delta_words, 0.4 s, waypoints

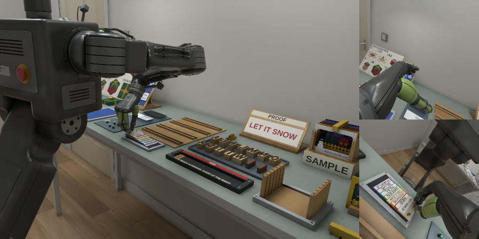R -184 365 1037, 1 100 0, -55 0 -84, 6, tips 16 36 124, 24 59 125, 6 57 125, -10 43 56, -22 41 51. L -261 55 1263, 86 51 8, -6 26 -96, 96, tips 15 12 123, 21 -106 124, 4 -106 125, -13 -107 122, -28 -104 102. Base. Camera 1229, 1 30 96, 100 -4 0

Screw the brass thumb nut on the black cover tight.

R near 1 cw 27 close 6t501509497i498493498m499496498r500500500l501499501 L right 1 near 1 tipaway 0 B500500500
